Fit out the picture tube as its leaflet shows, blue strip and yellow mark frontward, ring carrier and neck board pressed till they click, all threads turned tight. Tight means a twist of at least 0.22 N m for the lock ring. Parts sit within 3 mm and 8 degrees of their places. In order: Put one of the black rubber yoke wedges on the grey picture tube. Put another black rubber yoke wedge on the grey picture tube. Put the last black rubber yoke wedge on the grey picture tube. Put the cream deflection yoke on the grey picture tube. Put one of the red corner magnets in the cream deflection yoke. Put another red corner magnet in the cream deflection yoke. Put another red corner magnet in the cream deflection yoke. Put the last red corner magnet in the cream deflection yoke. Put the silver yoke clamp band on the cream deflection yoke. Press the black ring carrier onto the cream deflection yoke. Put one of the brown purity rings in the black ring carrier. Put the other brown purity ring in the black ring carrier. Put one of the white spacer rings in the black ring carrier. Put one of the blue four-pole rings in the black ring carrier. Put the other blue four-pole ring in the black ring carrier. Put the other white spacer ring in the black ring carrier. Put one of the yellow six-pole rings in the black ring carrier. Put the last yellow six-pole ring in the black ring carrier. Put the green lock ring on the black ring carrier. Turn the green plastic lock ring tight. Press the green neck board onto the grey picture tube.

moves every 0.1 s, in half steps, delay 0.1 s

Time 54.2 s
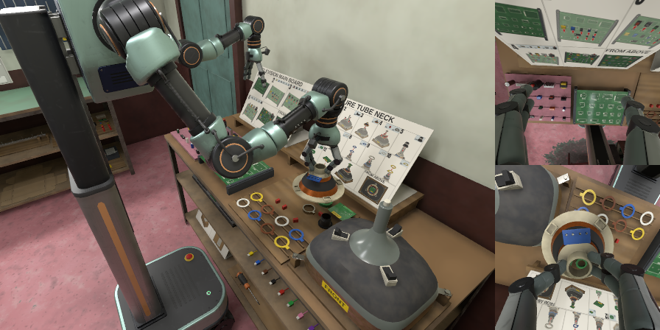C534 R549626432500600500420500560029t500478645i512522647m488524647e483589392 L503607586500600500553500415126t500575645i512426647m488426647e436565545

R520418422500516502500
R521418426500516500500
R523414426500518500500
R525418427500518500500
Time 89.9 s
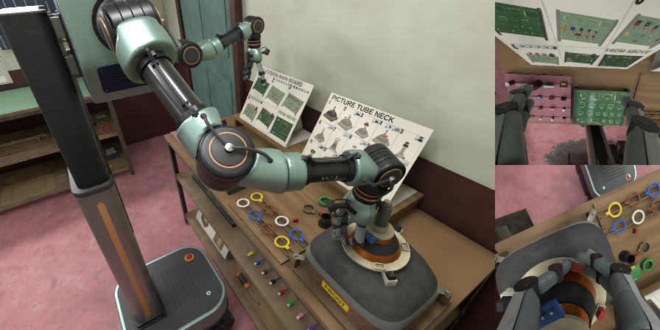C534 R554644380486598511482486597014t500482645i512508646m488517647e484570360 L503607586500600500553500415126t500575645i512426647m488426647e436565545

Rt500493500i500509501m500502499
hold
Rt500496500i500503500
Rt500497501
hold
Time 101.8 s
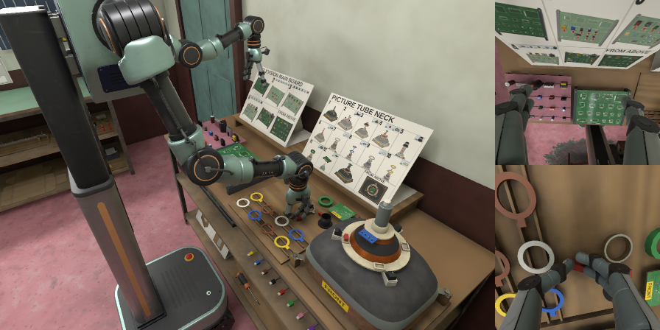C534 R535685440506599509588490546007t500487645i512506645m488516647e464599402 L503607586500600500553500415126t500575645i512426647m488426647e436565545

R498482498
R500462498500502500500
R503440495500514498500
R510428488495532497500
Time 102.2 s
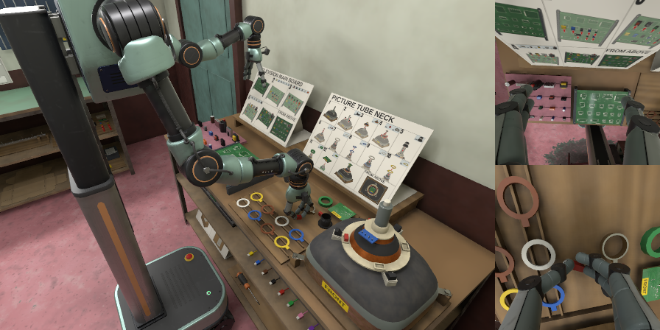C534 R535681440506599509589490545007t500487645i512506645m488516647e463599401 L503607586500600500553500415126t500575645i512426647m488426647e436565545

R526418472491552497500
R544412459489568498500
R555416449489574498500
R560422444488576500500
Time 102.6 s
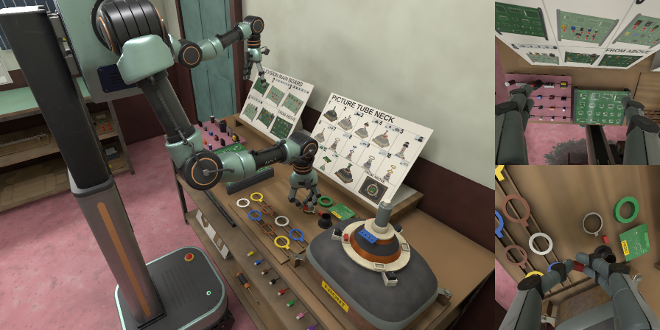C534 R542662434511599500599489506007t500487645i512506645m488516647e468597395 L502607586500600500553500415126t500575645i512426647m488426647e436565545

R562426442488576502500
R564426441488576504500
R565426439488576504500
R565426439489576506500
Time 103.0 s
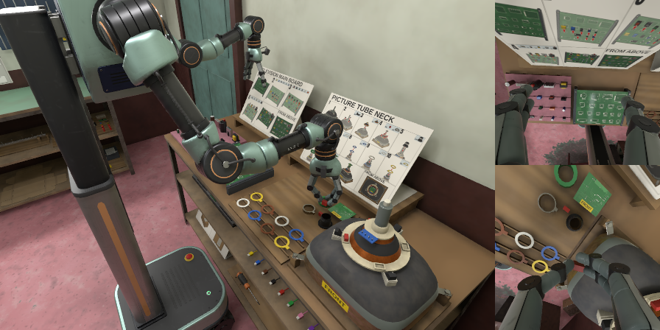C534 R556647421505599487588489454007t500487645i512506645m488516647e483590395 L503607586500600500553500415126t500575645i512426647m488426647e436565545

R563426439489576508500
R562428444489574508500
R550442456493560507500
R535456466495542505500
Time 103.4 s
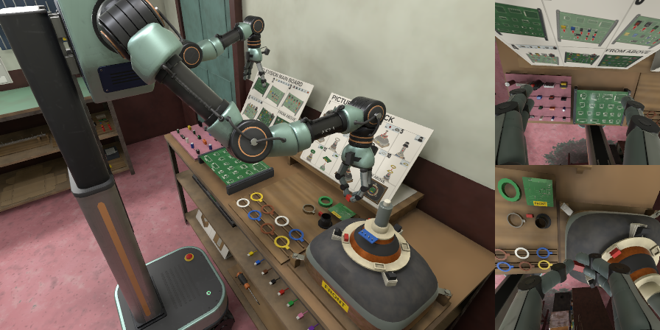C534 R568634410492598481557489419007t500487645i512506645m488516647e496580397 L503607586500600500553500415126t500575645i512426647m488426647e436565545

R515474481496522503500
hold
R496496501500500498500t500503499m500493497
hold
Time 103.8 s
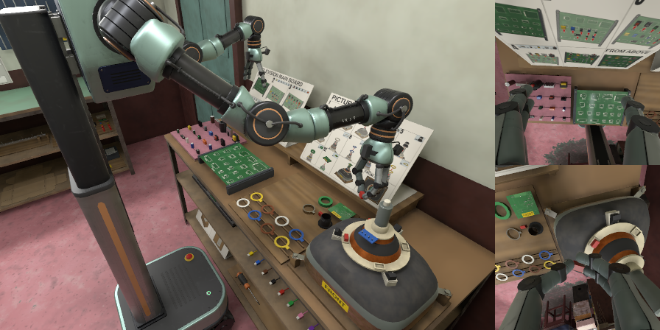C534 R573629405485597481540488409007t500487645i512506645m488516647e503572399 L503607586500600500553500415126t500575645i512426647m488426647e436565545

R498498500
B500499500
B499492502
B498478505
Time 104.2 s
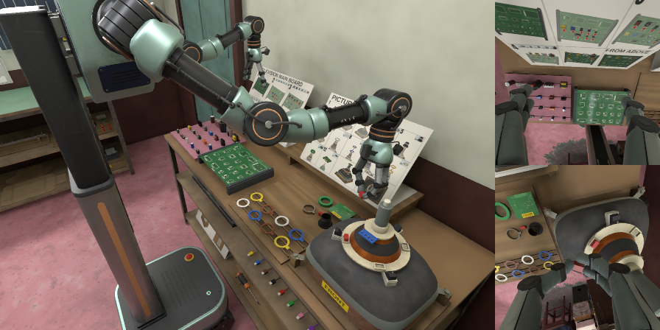C534 R573629405486597481540488409007t500486646i512506645m488515647e503572399 L503607586500600500553500415126t500575645i512426647m488426647e436565545

B497462509
B497450511
B497442513
B496440513
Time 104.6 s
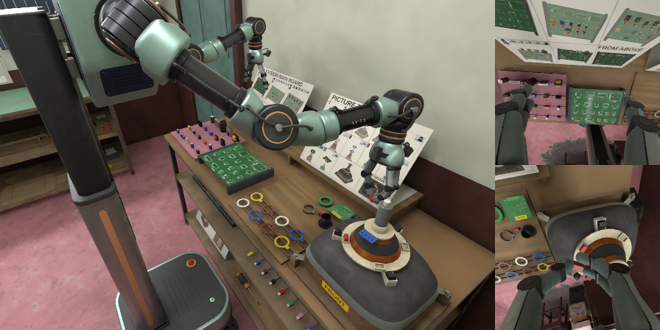C534 R581628396487597480543487411007t500486646i512506645m488515647e514572385 L506607574500600500555500416126t500575645i512426647m488426647e443565528

B496445512
B497454511
B498467508
B499484504
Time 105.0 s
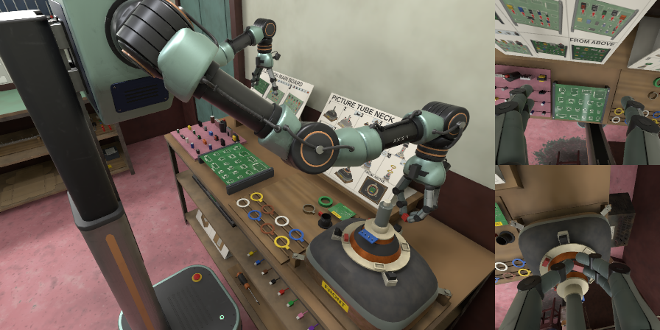C534 R594629382487597480546488412007t500486646i512506645m488515647e524572373 L513607558499600501557501418126t500575645i512426647m488426647e448565514

hold
hold
hold
hold
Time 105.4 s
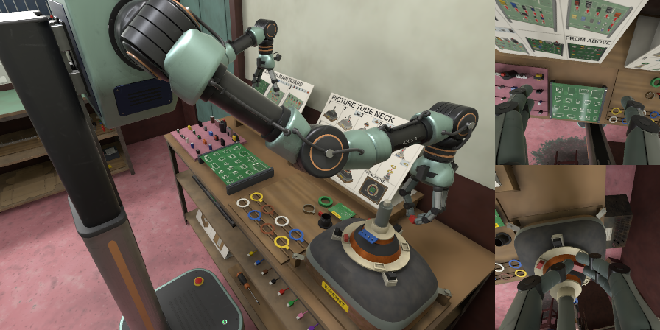C534 R595629381487597480546488412007t500486646i512506645m488515647e526573371 L513607557500600500558500419126t500575645i512426647m488426647e450565512

hold
hold
hold
hold
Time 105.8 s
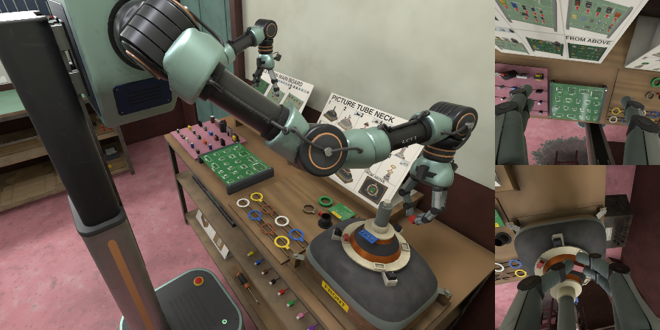C534 R596629381487597480546488412007t500486646i512506645m488515647e526572370 L514607556500600500558500419126t500575645i512426647m488426647e450565511

hold
R496500501 L496502501
R496512499e503512506 L498512498e502510502
R496520499e503522506 L498520498e502520502
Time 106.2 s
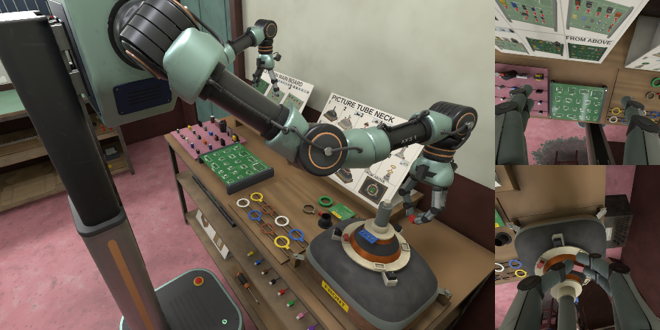C534 R596629381487597480546488412007t500486646i512506645m488515647e526572370 L514607557500600500558500419126t500575645i512426647m488426647e450565511

R496518499e503520506 L496518499e502518502
R498504500
hold
hold
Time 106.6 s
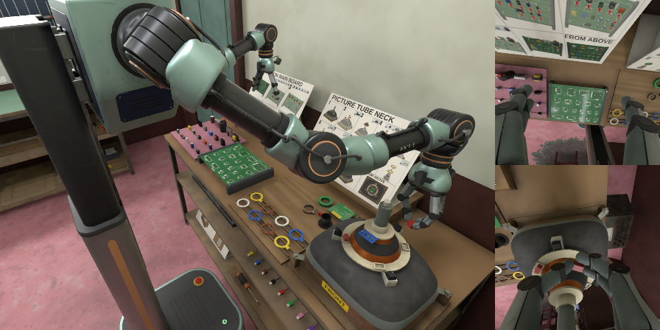C534 R596633381487597480546488412007t500486646i512506645m488515647e526576370 L514611557500600500558500419126t500575645i512426647m488426647e450569511

hold
hold
R494508485498514502500
R491516469499528504500
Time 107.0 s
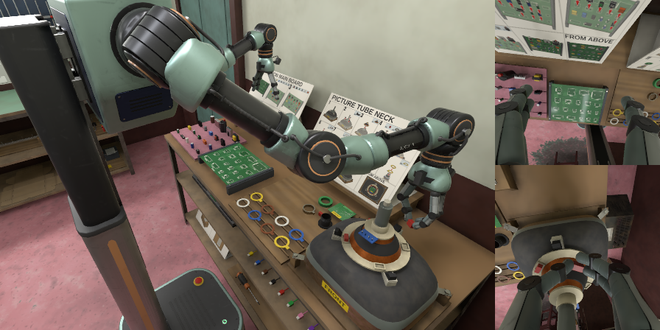C534 R595632381487597480546488412007t500486646i512506645m488515647e526576370 L513611557500600500558500419126t500575645i512426647m488426647e450569511

R488522459499534504500
R488524461499532504500
R488528476498522502500
R493526493
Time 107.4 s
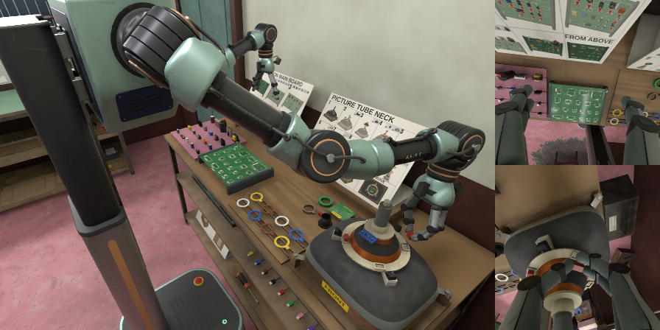C534 R594638373479596483525488404007t500486646i512506645m488515647e527574368 L514611556500600500558500419126t500575645i512426647m488426647e450569511

R494516501
R496504503
hold
hold
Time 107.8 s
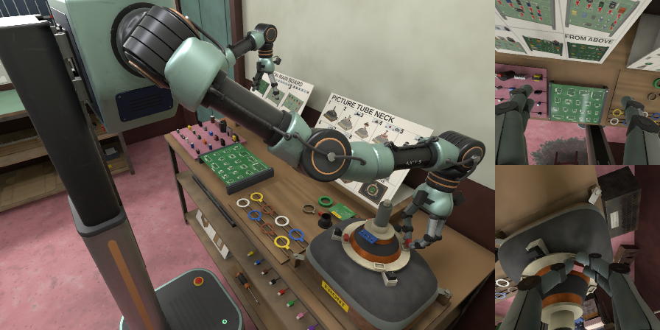C534 R593641373479596483523488404007t500486646i512506645m488515647e527574368 L514611557500600500558500419126t500575645i512426647m488426647e450569511

hold
hold
R494496501
R494494501
hold
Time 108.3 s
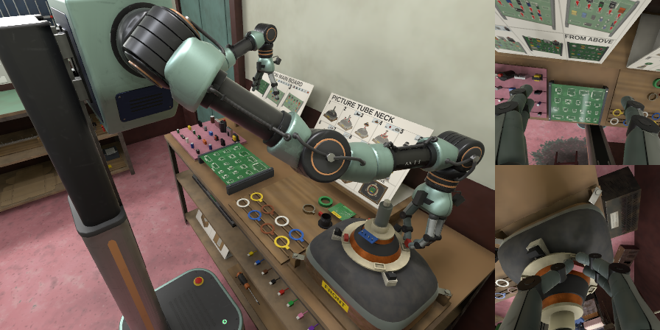C534 R593641373479596483523488404007t500486646i512506645m488515647e527574368 L514611557500600500558500419126t500575645i512426647m488426647e450569511

hold
hold
R492502501498502498500
R490504502497502496500
R492506501
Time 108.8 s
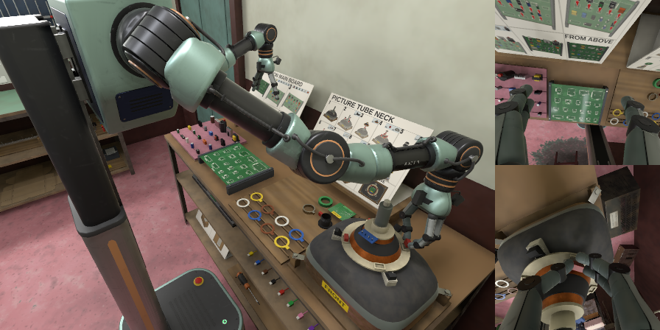C534 R592642373479596482522487403007t500486646i512506645m488515647e527575368 L514611557500600500558500419126t500575645i512426647m488426647e450569511

R496504501
R500500502
R500498502
R500500502
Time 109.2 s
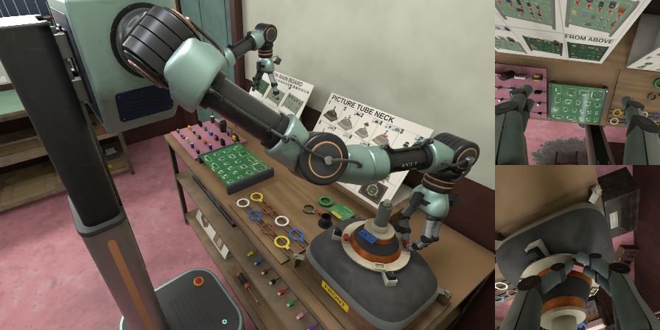C534 R593643373480596482522486403007t500486646i512506645m488515647e526576368 L514611557500600500558500419126t500575645i512426647m488426647e450569511

R498500500500500498500
R494500499504500487500
R489500496506500475500
R487500494511500468500
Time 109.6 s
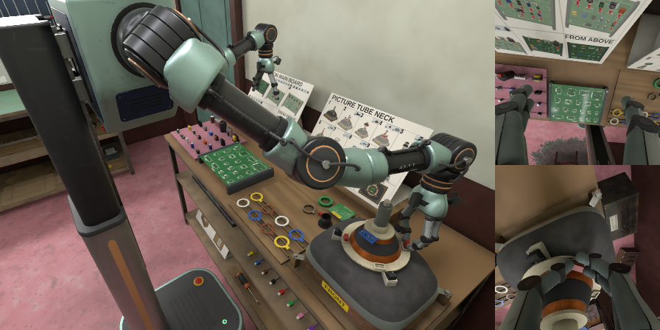C534 R593644373489598484521486403007t500486646i512506645m488515647e522580362 L514611557500600500558500419126t500575645i512426647m488426647e450569511

R485498494515500465500
R487498496514500473500
Rt500505498m500495499
hold
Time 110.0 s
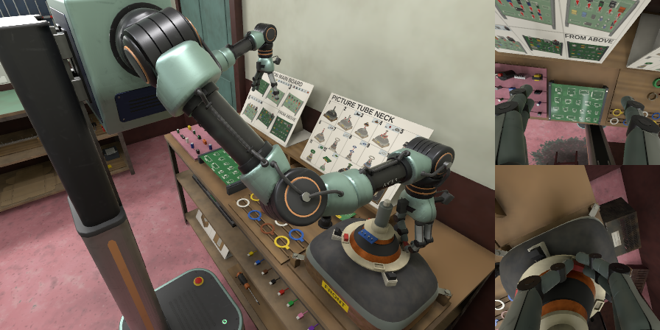C534 R591644373507599491519490402007t500486646i512506645m488515647e513584350 L513611556500600500558500419126t500575645i512426647m488426647e450569511

hold
R498498500498500502500
R502492500492500513500
R507488503488500526500
